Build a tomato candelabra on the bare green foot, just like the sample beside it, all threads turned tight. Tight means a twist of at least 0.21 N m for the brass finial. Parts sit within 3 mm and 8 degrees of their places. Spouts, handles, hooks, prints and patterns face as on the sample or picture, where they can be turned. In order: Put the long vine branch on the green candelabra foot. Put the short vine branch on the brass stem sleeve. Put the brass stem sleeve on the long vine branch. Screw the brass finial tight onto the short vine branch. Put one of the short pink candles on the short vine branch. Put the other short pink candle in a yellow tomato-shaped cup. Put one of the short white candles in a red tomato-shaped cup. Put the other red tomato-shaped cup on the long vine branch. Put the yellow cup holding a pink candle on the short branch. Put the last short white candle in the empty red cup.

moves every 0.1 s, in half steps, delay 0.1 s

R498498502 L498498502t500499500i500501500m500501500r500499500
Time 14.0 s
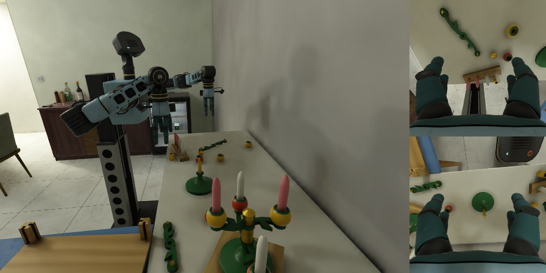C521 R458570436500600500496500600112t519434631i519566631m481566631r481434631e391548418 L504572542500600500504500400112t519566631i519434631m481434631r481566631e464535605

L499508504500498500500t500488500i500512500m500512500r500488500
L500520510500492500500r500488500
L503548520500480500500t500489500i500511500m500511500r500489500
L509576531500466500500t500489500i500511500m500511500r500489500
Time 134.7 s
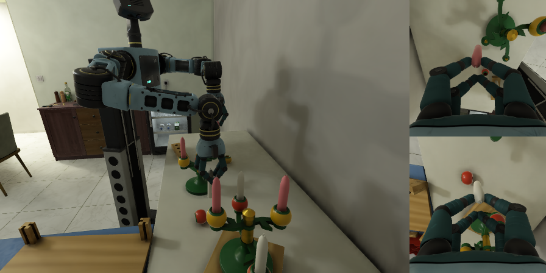C521 R503585387503600502597497525011t518489630i519516630m481505631r481495631e426517387 L512566464505600501404505472011t519511630i519484630m481495631r481505631e496510538

R488398575500514500500t500510496i501482493m500481489r500519490 L578448554t500490496i500518493m500519490r500481490
R484420600502514500500i501483493m500482490r500518490 L571452549i500517493m500518490r500482490
R481446619502514500500i501484493e508488501 L553464540t500490496i500516494r500482491
R479468629502512500500t500509496i501484494r500517491e521494505 L535476529m500517491r500483491
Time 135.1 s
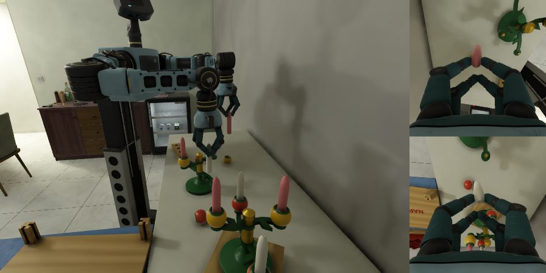C521 R501569400503600501598496518012t518489630i519517630m481505631r481495631e424513386 L525557472505600501404505472012t519512630i519484630m481495631r481505631e499506545

R480484635500512500500i501484494m500483491 L517486517t500491496
R478490639502512500500i501485494 Li500516494
R478492639502514500500i501485494 Li500515494m500516491
R478492639502514500500i501485494
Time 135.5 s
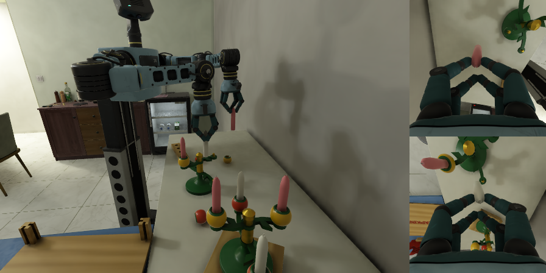C521 R498565423504600501599496511012t518489630i519517630m481505631r481494631e427513386 L529555475505600501404505472012t519511630i519483630m481495631r481506631e500505546

R478494639502514500500
R478494639502514500500
R478494639502512500500e582514543
R478494637502512500500e585512551
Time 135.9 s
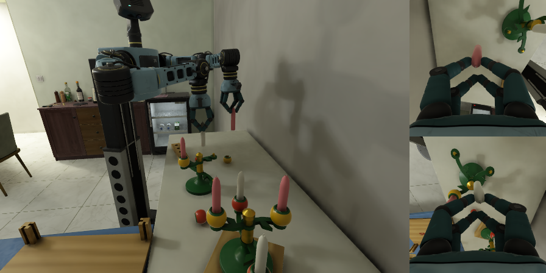C521 R495565446505600501600495502012t518489630i519517630m481505631r481494631e438516390 L529555475505600502404505472012t519511630i519483630m481495631r481506631e500504546

R478492637502512500500
R478494637502514500500
R478496637502514500500
R480504635500514500500 L498498502
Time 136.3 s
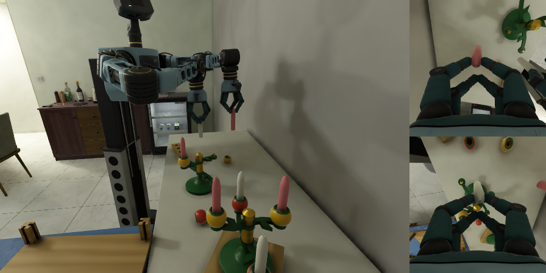C521 R492564469505600500600495494012t518489630i519517630m481505631r481494631e453518400 L529555475505600502404505472012t519511630i519483630m481495631r481506631e500504546

R481524629500514498500
R481550617502514498500
R485582594502514498500e531542568
R489606567502514500500e512548551
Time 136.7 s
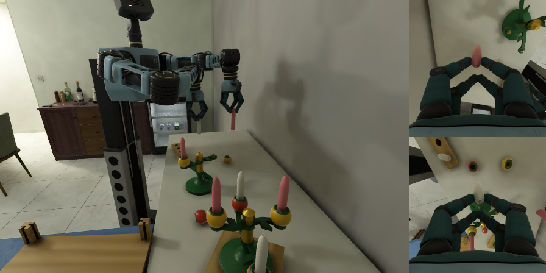C521 R489569491505600499599495486012t518489630i519517630m481505631r481494631e466523416 L529555475505600501404505472012t519511630i519483630m481495631r481506631e500504546

R494624535502512498500e497550531
R494628515502510498500
R496620503502508498500
R496602499
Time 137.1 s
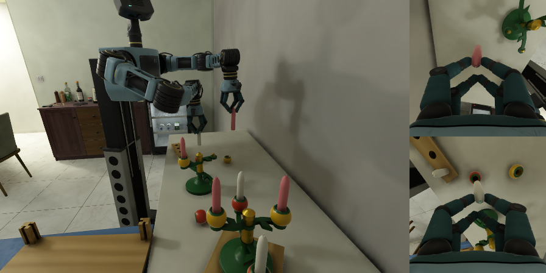C521 R488589498506600499597494479012t518489630i519517630m481505631r481494631e467531424 L529555475505600501404505472012t519511630i519483630m481495631r481506631e500504546

R498572498
R498544498502502500500
R498522500
hold
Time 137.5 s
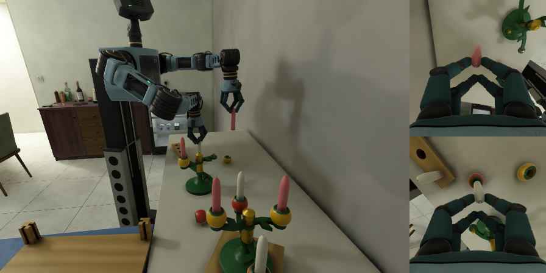C521 R488601497506600500597495477012t518489630i519517630m481505631r481494631e465537425 L529555475505600501404505472012t519511630i519483630m481495631r481506631e500504546

R500502500500500498500
hold
hold
hold
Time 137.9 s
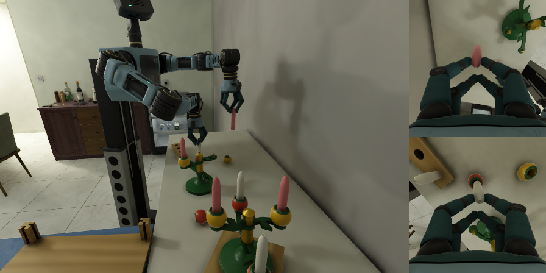C521 R488602497506600500597494476012t518489630i519517630m481505631r481494631e464538425 L529555475505600501404505472012t519511630i519483630m481495631r481506631e500504546

R496500501502500502500 L498510511500504500500
R496504501 L499526520500510500500
R496508501502500502500 L500554538500522500500
R498514500 L501576555498534500500
R498516500 L503596566498546500500
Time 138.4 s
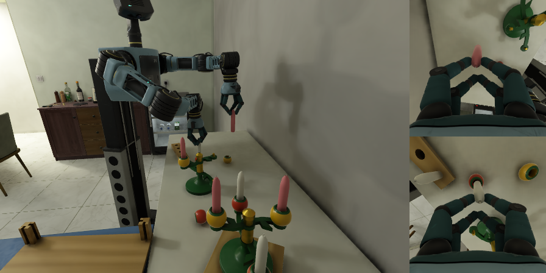C521 R488603497505600501597495476012t518489630i519517630m481505631r481494631e464538424 L529559477505600501403505477012t519511630i519483630m481495631r481506631e501506549

R498518502 L502602573498554500500
L502606575498556502500
L502606575500554502500
L502608573500550502500
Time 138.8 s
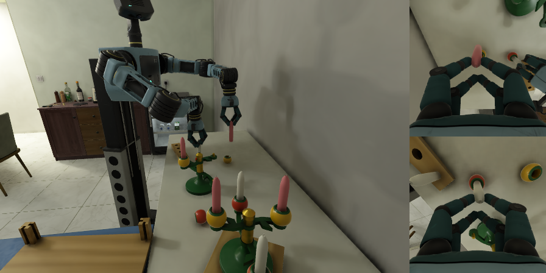C521 R488606497505600501597495476012t518489630i519517630m481505631r481494631e463539424 L530576489505600499400505506012t519511630i519483630m481495631r481506631e502514562

L501608571500548502500
L502596559498544502500
L501576544498540500500
L500548526500530500500
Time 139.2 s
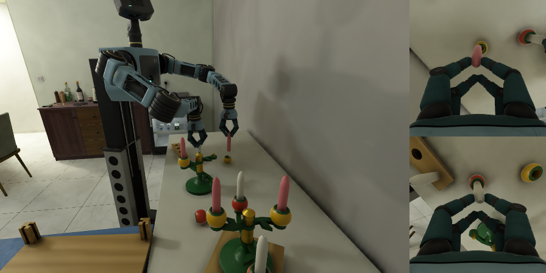C521 R488606497505600501597495476012t518489630i519517630m481505631r481494631e463539424 L531595501503600497406503535012t519511630i519483630m481495631r481506631e501522572

L498526512500518500500
R498500498i499485495r500516492 L498510502500508500500
hold
hold
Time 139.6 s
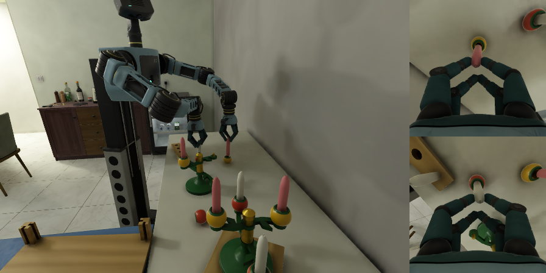C521 R488606497505600501597495476012t518489630i519517630m481505631r481494631e463539424 L531602504502600497412503548012t519511630i519483630m481495631r481506631e500524574

hold
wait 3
R498500498i499485494m500484491
Ri499485494
Ri499485494
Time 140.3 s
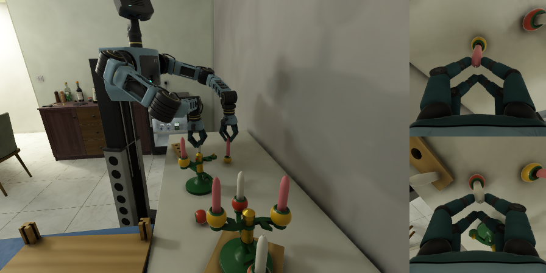C521 R488606497505600501597495476012t518489630i519517631m481505631r481494631e463539424 L531602504502600497412503548012t519511630i519483630m481495631r481506631e500524574

Ri499485494
Ri499485494
Ri498485494
R498502500i498485494 L496500501
Ri498485494 L494500499
R496506501i498485494 L491504497500502498500
R498510502i498485494 L494510499
R498514502i498485494 L496514499
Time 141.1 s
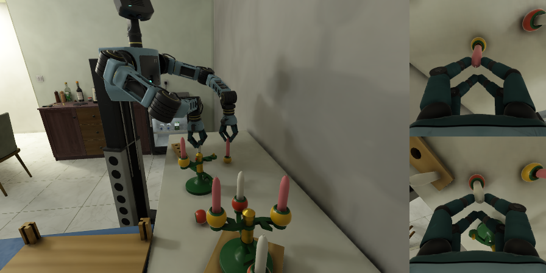C521 R488606497505600501597495476012t518489630i519517630m481505631r481494631e463539424 L530602504502600497412504548012t519511630i519483630m481495631r481506631e500525574

R498516502i498485494 L498516500
R498512502i498485494 L498514500
R498508502t501509496i498485494
Rt501509497i498485495
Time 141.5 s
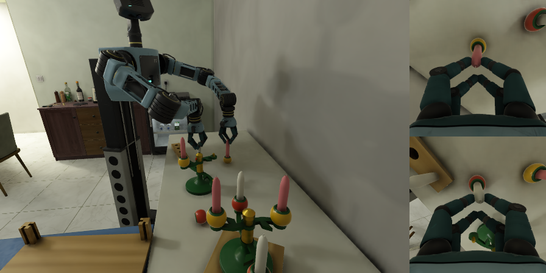C521 R488609497505600501597495476012t518489630i519517630m481505631r481494631e463540425 L530605504503600496413504549012t519511630i519483630m481495631r481506631e500526573

Ri498485495
Ri498485495
R498504498i498485494
Ri498485494
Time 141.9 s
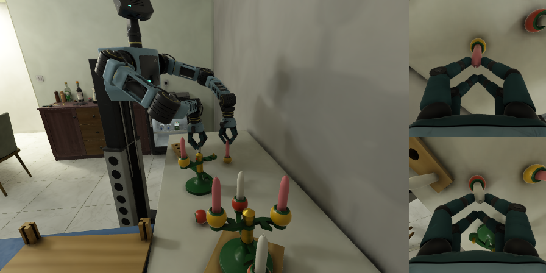C521 R488609498506600501597495476012t519489630i519517630m481505631r481494631e463540425 L530605504503600496413504549012t519511630i519483630m481495631r481506631e500526573

Ri498485494 L498502500
R498506500i498485494 L498506500
R498508502i498485494 L498514500
R498510502i498485494 L498520500
R498512502i498485495 L498522500
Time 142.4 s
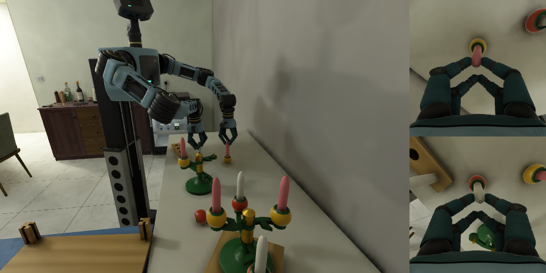C521 R488609498506600501597495476012t519489630i519517630m481505631r481494631e463540425 L530607504503600496413504549012t519511630i519483630m481495631r481506631e500526573

Ri498485495 L500518500
R500512500i498485495
R500512500498500502500i498485495
Ri498485495
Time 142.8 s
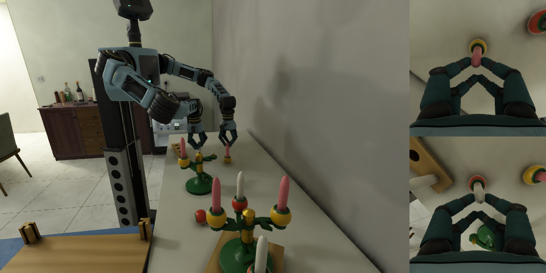C521 R488609498506600502597495476012t519490630i519517630m481505631r481494631e463541425 L530609504503600496413505549012t519511630i519483630m481495631r481506631e500528572

Ri498485495
Ri498485495
R500510498i498485495
R500506498i498485495 L498502502
R500502498i499485495 L498498502
R498498498i499485495 L498494502
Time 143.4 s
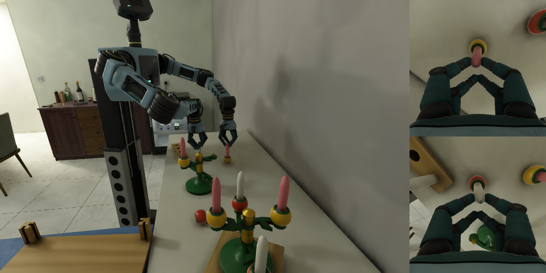C521 R488609498505600502597495476012t519489630i519517630m481505631r481494631e463541425 L530609504503600496413504549012t519511630i519483630m481495631r481506631e500528572

R498494500i499485495 L500490500
R498490500i499485495 L498488500
R498490500i499485494e506490501
Rt500509496i499485494 L496492501
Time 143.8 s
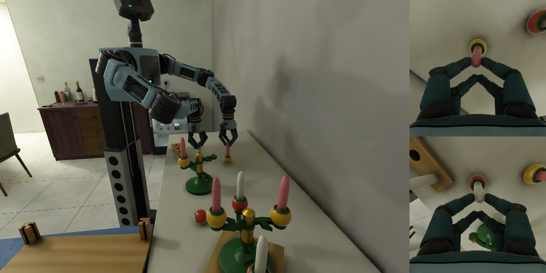C521 R488608498505600501597496476012t519489630i519517630m481505631r481494631e463540425 L530607504503600496413504549012t519511630i519483630m481495631r481506631e500527572

Ri499485495
hold
hold
hold
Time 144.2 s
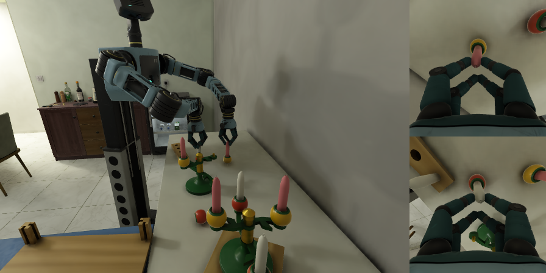C521 R488607498505600501597496476012t519489630i519517631m481505631r481494631e464539425 L530607504503600496413504549012t519511630i519483630m481495631r481506631e500527573

hold
hold
hold
hold
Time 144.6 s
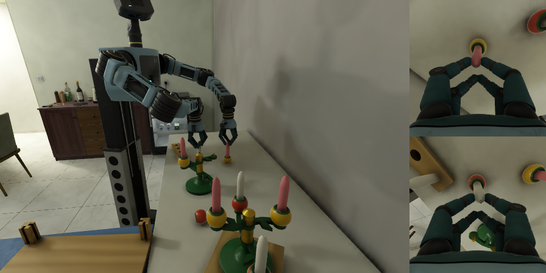C521 R488607498505600501597496476012t519489630i519517631m481505631r481494631e464539425 L530607504503600496413504549012t519511630i519483630m481495631r481506631e500527573

R498494500 L498494500
R498490500 L498490500
R498484500 L498484500
R498482500 L498480500
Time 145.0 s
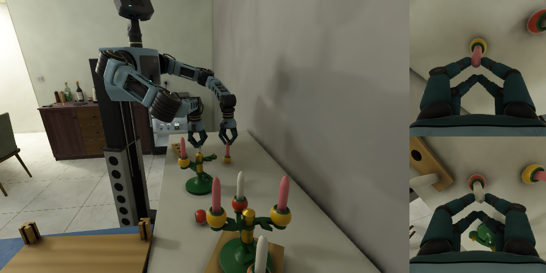C521 R488606498505600501597496476012t519489630i519517631m481505631r481494631e464539425 L530606504503600496413504549012t519511630i519483630m481495631r481506631e500526573

R498482500 L498480500
R498486500 L498484498
R498490500 L496490499
hold
